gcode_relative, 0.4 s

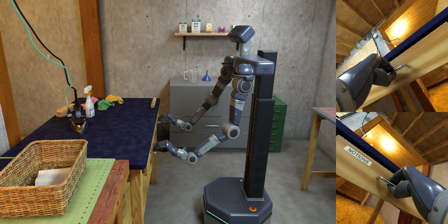R 615 -228 768, 97 0 -26, 26 0 97, 0, tips 16 44 122, 23 51 124, 5 49 123, -12 52 122, -27 59 110. L 612 275 768, 96 1 -26, -26 0 -96, 0, tips 15 -44 122, 20 -51 124, 4 -49 122, -12 -51 122, -28 -59 109. Base. Camera 480 1767 1511, 3 -95 -32, -100 -3 0

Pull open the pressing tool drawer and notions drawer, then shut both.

T1 G91 G1 X-10.5 Y-0.1 Z0.2
T1 M100 (thumb) 0.6 1.1 -0.9
T2 G91 G1 X-9.7 Y-0.1 Z0.3
T2 M100 (thumb) 1.1 -0.5 0.7
T2 M100 (index) 0.3 -0.9 0.9
T2 M100 (middle) 0.4 1.4 0.2
